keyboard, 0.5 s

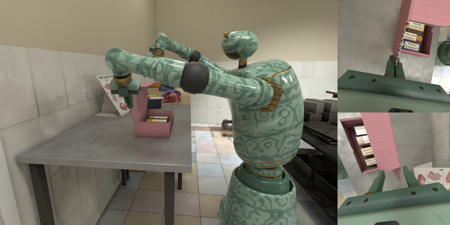R -105 65 1064, -32 93 -17, -95 -30 11, 51. L -166 165 784, 6 88 47, 99 -1 -11, 2. Base. Camera 1131, 0 25 97, 100 0 0

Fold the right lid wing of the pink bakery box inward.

R> a16 f48 w68 k15 q2 l13 L> x2
